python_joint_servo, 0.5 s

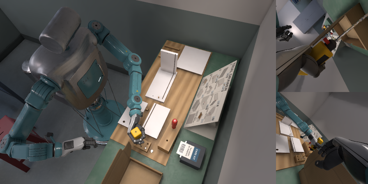R joints -18 66 49 124 106 -61 -23, 407 -357 305, 33 27 -90, 69 58 43, 23, tips 15 28 124, 24 66 125, 6 66 125. L joints 69 -4 -73 66 -1 -7 -30, 616 -217 253, 93 -37 -3, 37 93 -4, 0, tips 20 -55 100, 21 -53 114, 5 -42 99. Torso joints 306. Base. Camera 800 -429 1172, -32 42 -85, 89 45 -11
right.servo_j([-0.313, 1.149, 0.859, 2.158, 1.851, -1.072, -0.409])
right.gripper.move(0.023)
right.move_thumb(0.015, 0.028, 0.124)
right.move_index(0.024, 0.066, 0.125)
right.move_middle(0.006, 0.066, 0.125)
left.servo_j([1.197, -0.065, -1.277, 1.152, -0.009, -0.115, -0.527])
left.gripper.move(0.000)
left.move_thumb(0.020, -0.055, 0.100)
left.move_index(0.021, -0.053, 0.114)
left.move_middle(0.005, -0.042, 0.099)
torso.move(0.306)
base.move(0.000, 0.000, 0.000)

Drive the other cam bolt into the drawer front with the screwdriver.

right.servo_j([-0.313, 1.149, 0.860, 2.159, 1.850, -1.072, -0.409])
left.servo_j([1.263, -0.044, -1.308, 1.201, 0.042, -0.164, -0.498])
left.move_thumb(0.025, -0.078, 0.078)
left.move_index(0.020, -0.038, 0.106)
left.move_middle(0.006, -0.032, 0.086)
